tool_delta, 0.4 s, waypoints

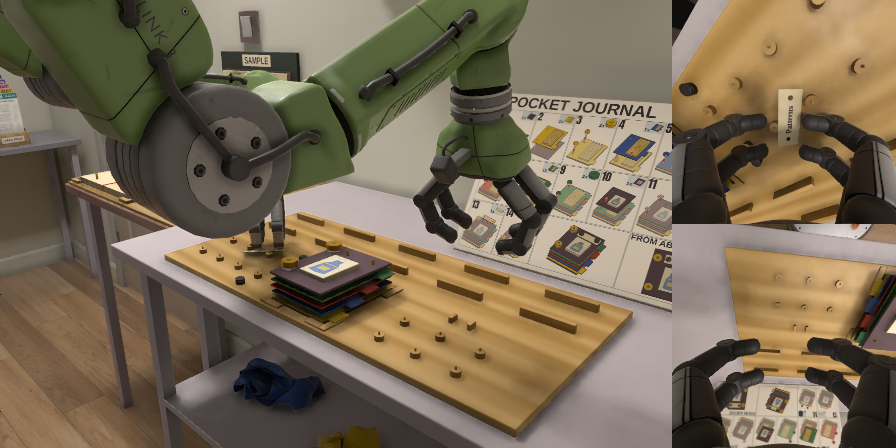R 163 232 597, 12 98 16, -79 0 62, 46, tips 19 -31 130, 18 31 130, -18 31 131, -18 -30 131. L -123 358 913, 3 99 -12, -6 12 99, 33, tips 19 25 131, 18 -25 131, -18 -24 131, -18 24 130. Base. Camera 1183, -1 33 94, 100 2 0

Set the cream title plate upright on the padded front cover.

R498500501500500500499t500499500i500500500m500500500r500500500 L500503515500500500500t500500500i500500500m500500500r500500500 B500500500
